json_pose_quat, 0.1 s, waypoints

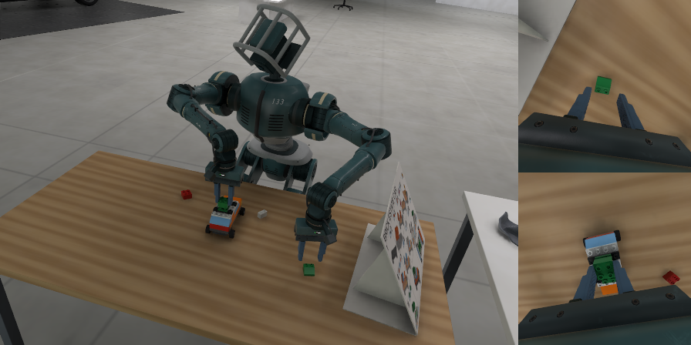R 502 57 119, -1 1 -100, 21 -98 -1, 31. L 550 372 63, 0 -1 -100, 46 -89 1, 47. Base. Camera 1407 548 828, -80 -33 -50, -42 90 7
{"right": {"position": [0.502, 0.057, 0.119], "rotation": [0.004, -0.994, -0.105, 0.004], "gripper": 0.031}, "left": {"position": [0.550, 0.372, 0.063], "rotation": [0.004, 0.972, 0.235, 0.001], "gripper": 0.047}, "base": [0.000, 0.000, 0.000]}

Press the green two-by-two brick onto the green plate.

{"right": {"position": [0.502, 0.057, 0.112], "rotation": [0.006, -0.994, -0.105, 0.007], "gripper": 0.000}, "left": {"position": [0.551, 0.372, 0.064]}}
